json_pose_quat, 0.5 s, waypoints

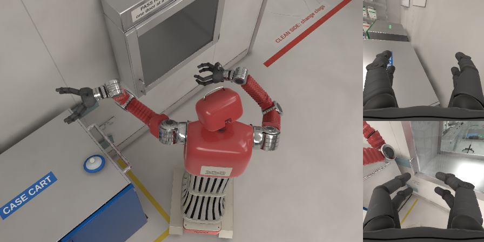R 419 110 1214, 21 92 -32, 97 -24 -7, 50, tips 18 -33 147, 18 33 146, -18 33 146, -18 -33 146. L 52 717 1430, -35 92 -16, 90 38 21, 126, tips 18 74 147, 18 -74 147, -18 -74 147, -18 74 147. Camera -668 158 2797, 45 2 -89, 7 -100 1
{"right": {"position": [0.419, 0.110, 1.214], "rotation": [0.381, -0.652, -0.485, -0.441], "gripper": 0.050, "thumb": [0.018, -0.033, 0.147], "index": [0.018, 0.033, 0.146], "middle": [-0.018, 0.033, 0.146], "ring": [-0.018, -0.033, 0.146]}, "left": {"position": [0.052, 0.717, 1.430], "rotation": [0.490, -0.362, -0.671, -0.421], "gripper": 0.126, "thumb": [0.018, 0.074, 0.147], "index": [0.018, -0.074, 0.147], "middle": [-0.018, -0.074, 0.147], "ring": [-0.018, 0.074, 0.147]}}

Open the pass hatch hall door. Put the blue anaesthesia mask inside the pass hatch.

{"right": {"position": [0.401, 0.284, 1.130], "rotation": [0.372, -0.652, -0.478, -0.457]}, "left": {"position": [-0.035, 0.650, 1.303], "rotation": [0.371, -0.335, -0.842, -0.204]}}
